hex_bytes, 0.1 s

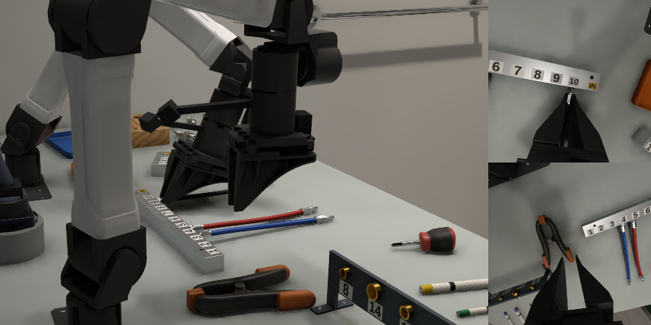R -3 358 984, -2 100 -1, -30 0 95, 21. L -120 455 1262, -35 93 -12, -47 -6 88, 10. Camera 1278, 1 30 95, 100 -2 0

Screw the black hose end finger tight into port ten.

800800800800800800B847FF812802A468088E5FF5
